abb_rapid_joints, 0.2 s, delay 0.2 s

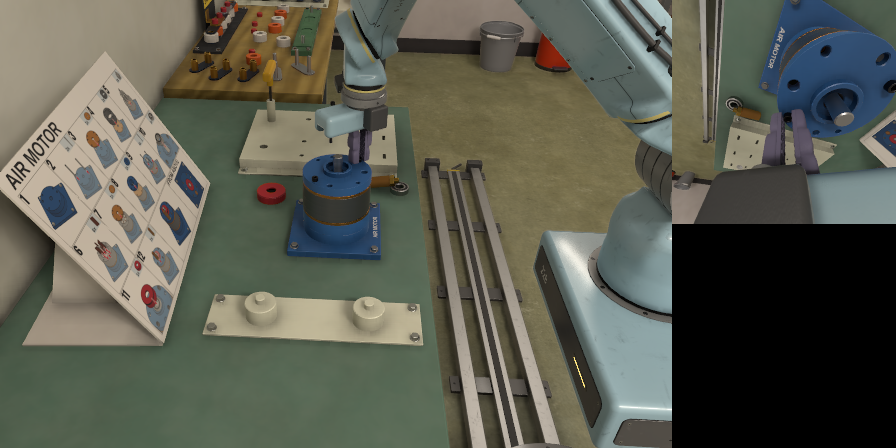R joints -5 43 -48 115 33 52 149, 457 -227 110, 0 0 -100, 81 58 0, 9. Torso joints 586. Base. Camera 463 624 574, 3 -81 -58, -100 -5 2
MoveAbsJ [-4.9,42.7,-48.4,114.8,32.8,51.7,148.8], vmax, fine, tool0;
g_MoveTo 8.5;
Set_torso [585.8];
Set_base [0.0,0.0,0.0];

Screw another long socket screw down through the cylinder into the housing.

MoveAbsJ [-5.5,42.9,-49.3,114.8,33.1,52.4,150.8], vmax, fine, tool0;
g_MoveTo 23.5;
Set_base [0.0,0.1,0.0];
